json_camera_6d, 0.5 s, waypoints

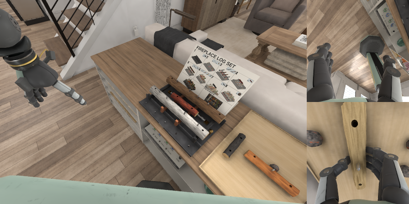R 810 400 573, 0 60 80, -77 51 -39, 32, tips 0 -25 144, 23 25 146, 0 25 147, -23 25 146. L -315 -7 446, 0 61 79, 100 7 -5, 126, tips 0 76 145, 23 -74 147, 0 -74 147, -23 -74 147. Base. Camera 732, 0 -61 -80
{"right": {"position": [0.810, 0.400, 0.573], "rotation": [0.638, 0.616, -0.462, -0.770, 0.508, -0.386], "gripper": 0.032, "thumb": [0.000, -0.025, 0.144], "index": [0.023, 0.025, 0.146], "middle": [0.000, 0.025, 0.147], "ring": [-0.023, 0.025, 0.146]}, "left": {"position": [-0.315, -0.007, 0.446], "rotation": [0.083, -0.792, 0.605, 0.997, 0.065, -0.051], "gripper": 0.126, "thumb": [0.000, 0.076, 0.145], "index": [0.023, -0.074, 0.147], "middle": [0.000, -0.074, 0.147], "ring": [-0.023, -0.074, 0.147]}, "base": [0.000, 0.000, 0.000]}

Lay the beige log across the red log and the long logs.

{"right": {"position": [0.810, 0.395, 0.566], "rotation": [0.638, 0.616, -0.462, -0.770, 0.508, -0.386], "gripper": 0.017, "thumb": [0.000, 0.005, 0.131], "index": [0.023, 0.008, 0.141], "middle": [0.000, 0.007, 0.141], "ring": [-0.023, 0.008, 0.141]}, "left": {"position": [-0.315, -0.007, 0.446], "rotation": [0.083, -0.792, 0.605, 0.997, 0.065, -0.052], "gripper": 0.126, "thumb": [0.000, 0.076, 0.145], "index": [0.023, -0.074, 0.147], "middle": [0.000, -0.074, 0.147], "ring": [-0.023, -0.074, 0.147]}, "base": [0.000, 0.000, 0.000]}
